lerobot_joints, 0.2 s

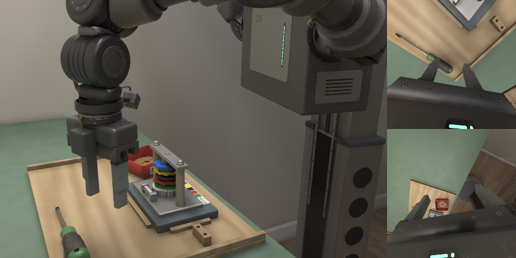R joints 144 19 -136 94 -64 48 -159, 530 -240 1168, 0 0 -100, -71 -70 0, 110. L joints 113 36 -122 90 -72 18 -2, 570 337 959, 0 0 -100, -60 80 0, 56. Torso joints 706. Camera 589 906 1239, -26 -92 -30, -96 27 0
{"right_j1.pos": 144.2, "right_j2.pos": 19.4, "right_j3.pos": -136.2, "right_j4.pos": 94.3, "right_j5.pos": -63.6, "right_j6.pos": 48.3, "right_j7.pos": -159.3, "right_grip.pos": 100, "left_j1.pos": 112.5, "left_j2.pos": 36.2, "left_j3.pos": -121.7, "left_j4.pos": 89.5, "left_j5.pos": -72.2, "left_j6.pos": 18.5, "left_j7.pos": -2.3, "left_grip.pos": 51, "t1.pos": 705.6}

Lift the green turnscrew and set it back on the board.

{"right_j1.pos": 144.2, "right_j2.pos": 19.3, "right_j3.pos": -136.2, "right_j4.pos": 94.3, "right_j5.pos": -63.6, "right_j6.pos": 48.3, "right_j7.pos": -159.3, "right_grip.pos": 100, "left_j1.pos": 107.7, "left_j2.pos": 35.0, "left_j3.pos": -118.6, "left_j4.pos": 81.0, "left_j5.pos": -74.0, "left_j6.pos": 17.3, "left_j7.pos": 19.8, "left_grip.pos": 51, "t1.pos": 705.7}
